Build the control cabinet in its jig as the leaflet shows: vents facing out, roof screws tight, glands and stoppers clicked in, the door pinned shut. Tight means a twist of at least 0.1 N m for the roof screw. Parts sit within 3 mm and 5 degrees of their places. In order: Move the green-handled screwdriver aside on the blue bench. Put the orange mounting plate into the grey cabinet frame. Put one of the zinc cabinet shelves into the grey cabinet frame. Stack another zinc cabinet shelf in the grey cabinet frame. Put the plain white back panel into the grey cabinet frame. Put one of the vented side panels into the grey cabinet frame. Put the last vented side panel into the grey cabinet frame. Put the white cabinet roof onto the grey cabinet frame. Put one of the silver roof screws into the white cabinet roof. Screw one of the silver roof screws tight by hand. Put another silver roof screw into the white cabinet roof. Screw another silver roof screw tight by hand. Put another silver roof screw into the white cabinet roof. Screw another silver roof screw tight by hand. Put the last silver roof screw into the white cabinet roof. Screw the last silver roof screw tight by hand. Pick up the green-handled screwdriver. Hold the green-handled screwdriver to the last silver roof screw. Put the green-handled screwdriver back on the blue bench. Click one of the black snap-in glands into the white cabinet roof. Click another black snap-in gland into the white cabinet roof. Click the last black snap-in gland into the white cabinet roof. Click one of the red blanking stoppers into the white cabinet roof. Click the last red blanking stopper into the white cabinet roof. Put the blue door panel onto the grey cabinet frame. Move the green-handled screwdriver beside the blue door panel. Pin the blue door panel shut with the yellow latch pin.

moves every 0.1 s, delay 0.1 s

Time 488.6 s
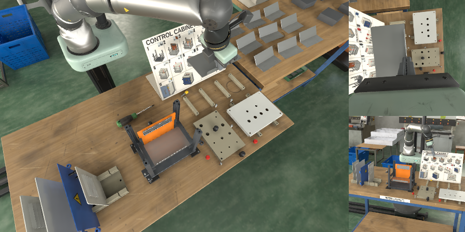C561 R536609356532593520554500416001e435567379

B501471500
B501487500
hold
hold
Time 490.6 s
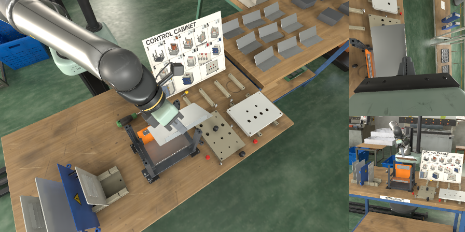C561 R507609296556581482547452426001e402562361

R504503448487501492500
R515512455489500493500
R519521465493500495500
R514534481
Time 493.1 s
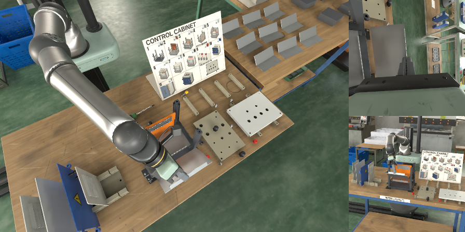C561 R512639272561575474543441432001e411589350

R494508514509500505500e501505499
R490510516511500507500
R488511519513500508500
R486512522514500509500
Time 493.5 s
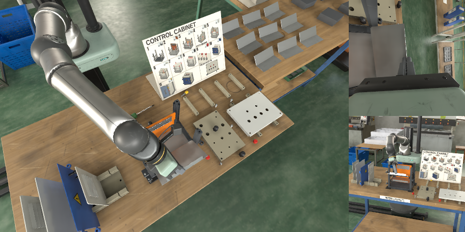C561 R509643279554583486548456424001e411590350

R485514522514500510500
R486514523514499510500
R486514522514499509500
R486514521514500508500
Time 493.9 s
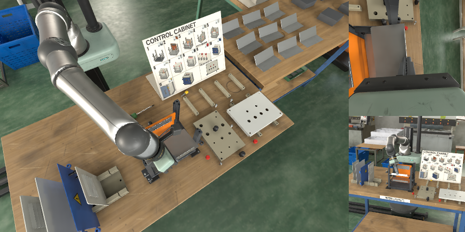C561 R502649289542591505553480417001e414593351

R490512516511500507500
R494509511507500505500
R496508507505500503500
R497505502503500502500
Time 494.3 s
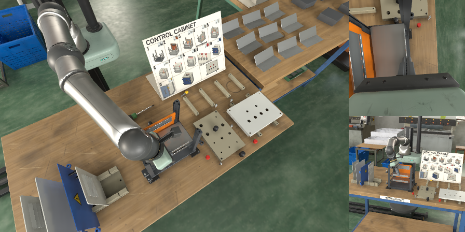C561 R498654295534592518554497416001e417598351

R500504501
hold
hold
hold
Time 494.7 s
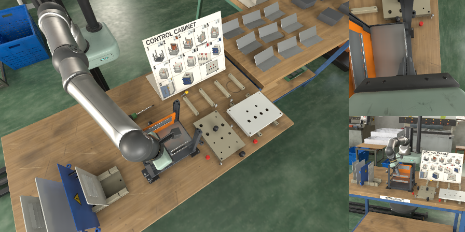C561 R498655296532593520554499416001e420600352

R500502499500500500514
R500502499500500500513
hold
hold
hold
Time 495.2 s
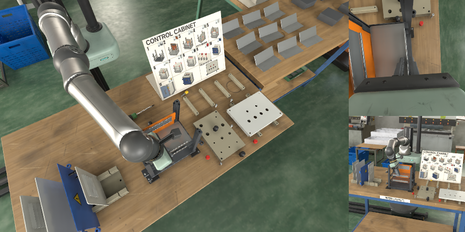C561 R498655295532593520554499416014e420601352

hold
R500492501498500499500
R499482503497500498500
R495470506
R493463510499500499500
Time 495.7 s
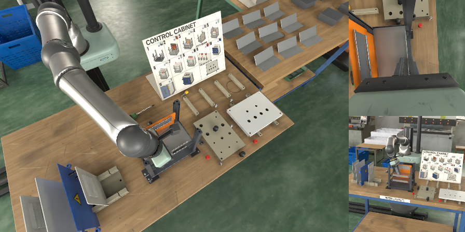C561 R497650296534593517554496416014e415595351

R491458513
R486456512500502500504
R475464502501509503500
R463475491502517505500
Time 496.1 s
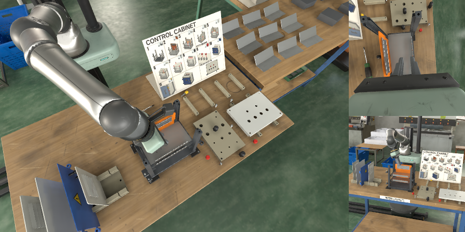C561 R492631301534593515551495414018e406578352

R455488481503521505500
R452498476503524506500e471486498
R452503474503525507500
R452502474503525507506
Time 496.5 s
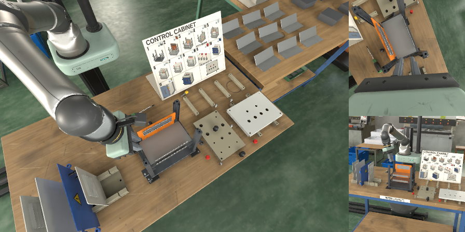C561 R472627293530595508519502402018e393568353

R452501474503525507500
R451502474503525507504
R451503474502525507500
R452502474502525507500
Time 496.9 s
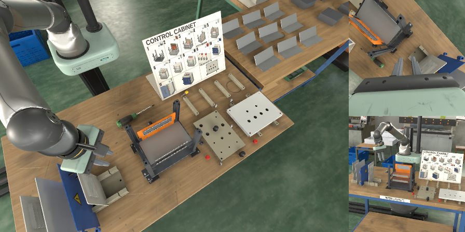C561 R450628282522598502480507402022e386564354

R452502475502524506500
R451502475502524506504
R451502475503525507500
R453503475503525507500
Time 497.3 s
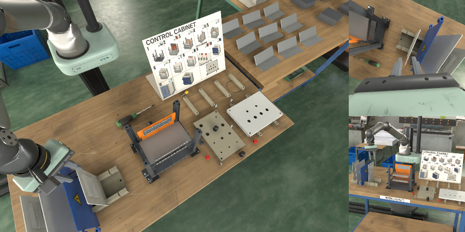C561 R426629269511599499440506420026e381566351

R455503476502523507500
R458501479502521506500
R469501485501516505500
R480501490501510503505
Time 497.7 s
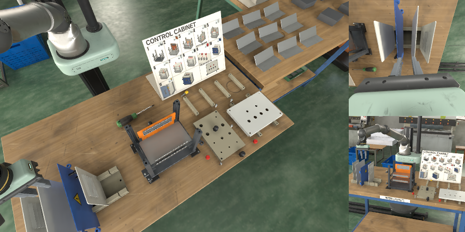C561 R408630261503600500418503443026e380574347

R491500496500505502500
R498501498500501501497
R500500500500500500500
hold
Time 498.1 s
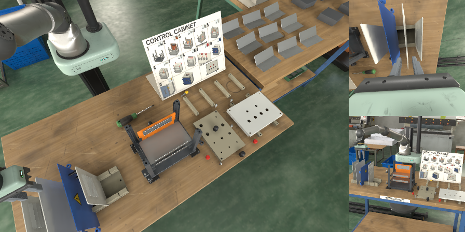C561 R406630259501600501416502446028e381577346

hold
hold
hold
R500508500
R500516501
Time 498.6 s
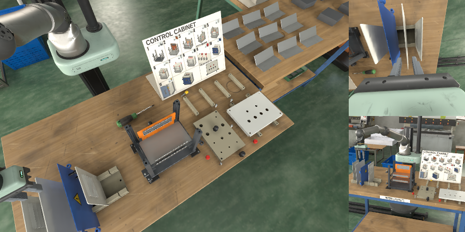C561 R406630259502600500416502446028e380577346

R500521500
R500521500500500501500
R500518500
R500512500
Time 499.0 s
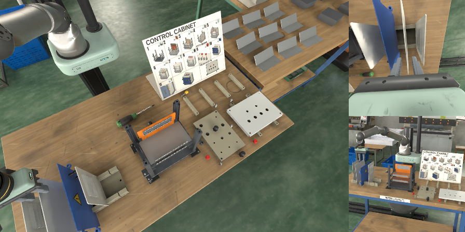C561 R406638260501600501416501446028e380577346

R499506500
R500502500
hold
hold
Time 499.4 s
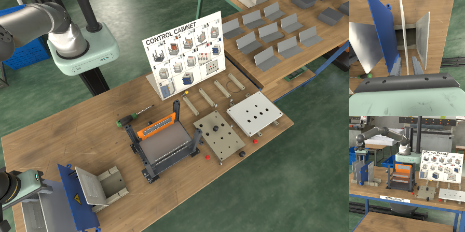C561 R406642260501600501416501446028e379577346

R500500500500500500472
hold
hold
hold
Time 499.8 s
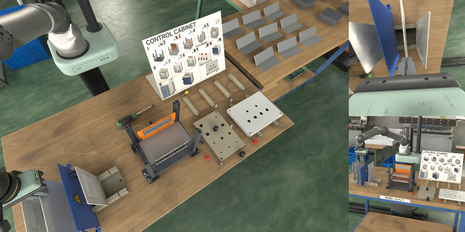C561 R406642260501600501416501446002e379577346

hold
hold
R499491500
R499482500
R499472504499502500500e496488505
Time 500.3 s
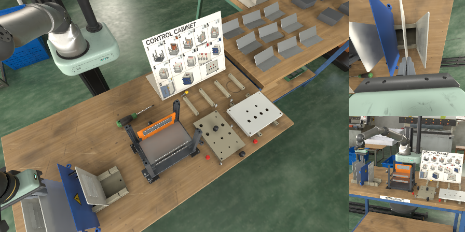C561 R406638260501600501416501446002e380577346

R498466511500505500500
R495460519500510500500
R495457526500513500500
R493455529500514500500
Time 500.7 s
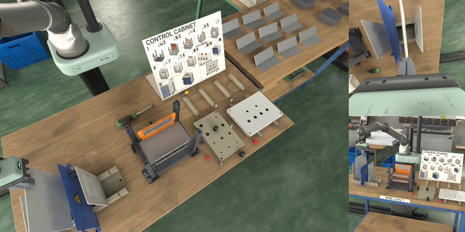C561 R404624266501600501410501456002e377568350

R493456529500514500500
R494456528500514500500
R494456529500514500500
R493456529500514500500
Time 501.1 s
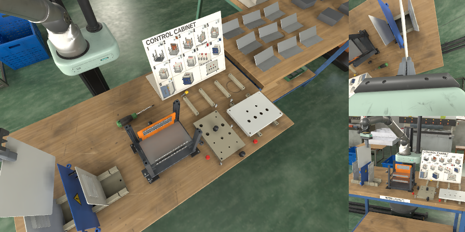C561 R402604279501600501403501476002e374551363

R494456529500515500500
R499458531500515500500
R506463533500515500500
R515473533500515500500
